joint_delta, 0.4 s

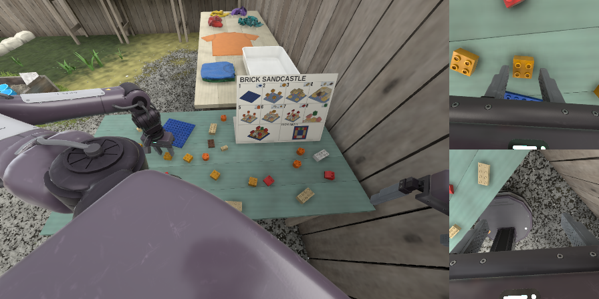R joints 150 46 -129 124 -76 37 158, 390 -210 268, 0 0 -100, 0 -100 0, 110. L joints 75 116 -97 123 -69 -5 128, 228 481 38, 0 0 -100, -54 84 0, 45. Torso joints 637. Base. Head 39 55. Camera 109 47 596, 44 36 -82, 63 -78 0

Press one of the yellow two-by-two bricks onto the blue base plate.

L500500500502499499502500 B500500500 E499500
